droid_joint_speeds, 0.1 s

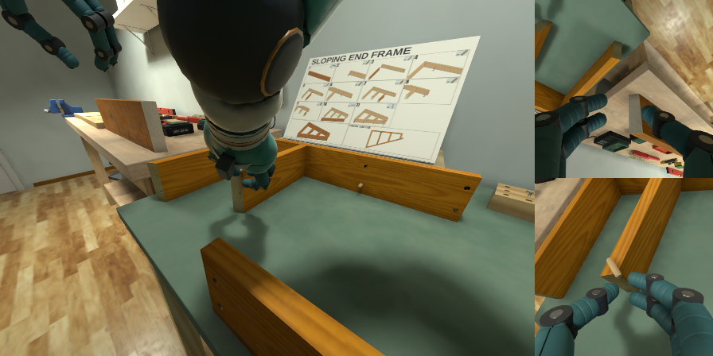R joints 129 22 -119 115 -136 64 72, 490 44 108, 73 12 -67, -18 -92 -35, 9, tips 0 -14 145, 12 12 147, -12 13 147. L joints 134 86 -107 115 -87 66 146, 520 274 288, 45 1 -89, -1 100 1, 36, tips 0 27 145, 12 -25 146, -12 -26 147. Torso joints 457. Base. Head 0 25. Camera 199 0 234, 91 0 -42, 0 -100 0

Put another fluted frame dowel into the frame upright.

[-0.01, 0.00, 0.00, -0.04, 0.00, -0.02, -0.03, 0.93, 0.000, 0.000, 0.000, 0.000, 0.000, 0.000, 0.000, 0.000, 0.000, 0.00, 0.00, 0.00, 0.00, 0.00, 0.00, 0.00, 0.72, 0.000, 0.000, 0.000, 0.000, 0.000, 0.000, 0.000, 0.000, 0.000, 0.000, 0.000, 0.000, 0.00, 0.00, 0.00]
